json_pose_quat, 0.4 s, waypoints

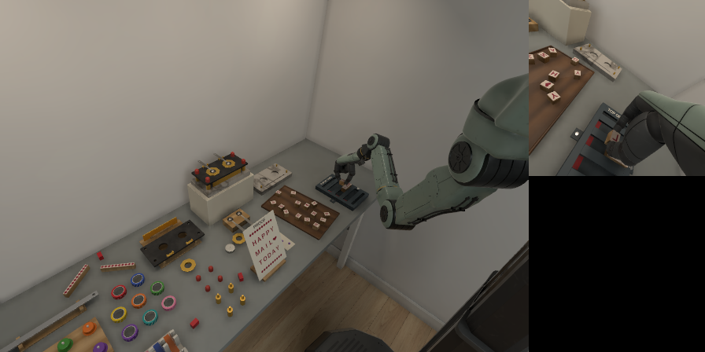R 569 -317 96, -12 0 -99, 99 8 -11, 8, tips 19 38 148, 21 76 150, 8 54 76, -13 51 67. Base. Camera 3 678 931, 59 -52 -62, -62 -78 5
{"arm": {"position": [0.569, -0.317, 0.096], "rotation": [0.042, -0.677, -0.734, 0.040], "gripper": 0.008, "thumb": [0.019, 0.038, 0.148], "index": [0.021, 0.076, 0.150], "middle": [0.008, 0.054, 0.076], "ring": [-0.013, 0.051, 0.067]}, "base": [0.000, 0.000, 0.000]}

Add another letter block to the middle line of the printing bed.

{"arm": {"position": [0.565, -0.323, 0.070], "rotation": [0.039, -0.661, -0.748, 0.038], "gripper": 0.000, "thumb": [0.021, 0.051, 0.145], "index": [0.023, 0.063, 0.146], "ring": [-0.013, 0.051, 0.068]}}
